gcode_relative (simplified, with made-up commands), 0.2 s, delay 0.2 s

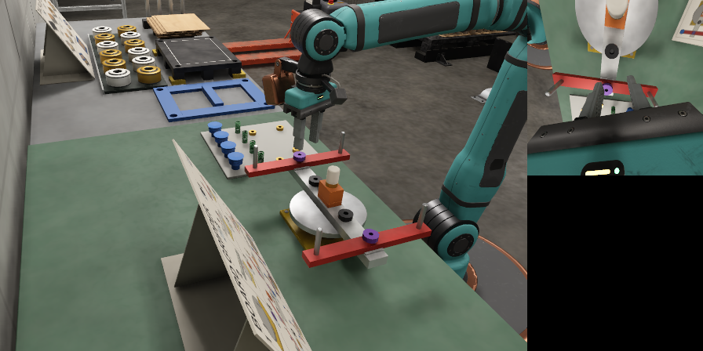R 511 -43 169, 0 1 -100, 93 37 0, 40. Base. Camera 942 716 632, -34 -77 -54, -92 38 4

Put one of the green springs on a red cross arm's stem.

G91 G1 X5.3 Y-41.6 Z-16.4 A0.1 B0.0 C8.5 S32.5
